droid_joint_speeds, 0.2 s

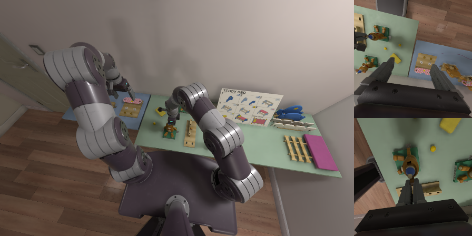R joints -39 53 17 81 -2 30 133, 409 92 155, 0 -3 -100, 100 -2 0, 9. L joints 27 14 24 88 0 54 -27, 419 376 383, 0 0 -100, 0 100 0, 94. Torso joints 813. Base. Camera 9 12 916, 50 7 -86, 14 -99 0

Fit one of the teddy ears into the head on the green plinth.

[0.00, 0.09, 0.02, -0.06, 0.00, -0.05, 0.00, 1.00, 0.00, 0.00, 0.00, 0.00, 0.00, 0.00, 0.00, 0.00, 0.000, 0.000, 0.000, 0.00]
